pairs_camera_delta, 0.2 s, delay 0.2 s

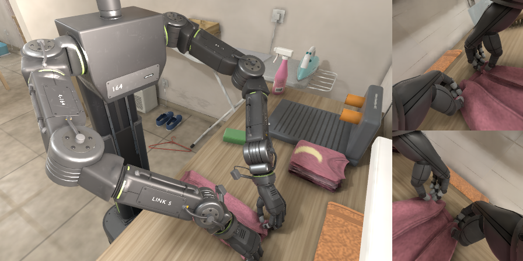R 131 307 634, 10 70 71, 91 23 -35, 5, tips 14 35 101, 18 51 103, 3 55 104, -10 54 102, -24 56 92. L 193 262 690, -11 85 52, -52 -50 70, 5, tips 14 -36 100, 18 -51 103, 4 -57 104, -10 -55 102, -23 -57 92. Base. Camera 647, 0 -79 -62

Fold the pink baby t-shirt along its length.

R: position x=-4 y=-1 z=+1 rotation rx=+0.0 ry=-0.4 rz=+0.4 grip=-5 thumb thumb_x=+0 thumb_y=+6 thumb_z=-2 index index_x=-1 index_y=-6 index_z=-1 middle middle_x=+0 middle_y=-5 middle_z=+0 ring ring_x=+0 ring_y=-4 ring_z=+0 little little_x=+1 little_y=-5 little_z=+0 | L: position x=-2 y=-1 z=+5 rotation rx=+0.5 ry=-0.3 rz=+0.4 grip=-5 thumb thumb_x=+0 thumb_y=-5 thumb_z=+0 index index_x=-1 index_y=+5 index_z=+0 middle middle_x=+0 middle_y=+4 middle_z=+0 ring ring_x=+0 ring_y=+3 ring_z=+0 little little_x=+0 little_y=+3 little_z=+0 | base forward=+0 left=+0 turn_left=+0.0
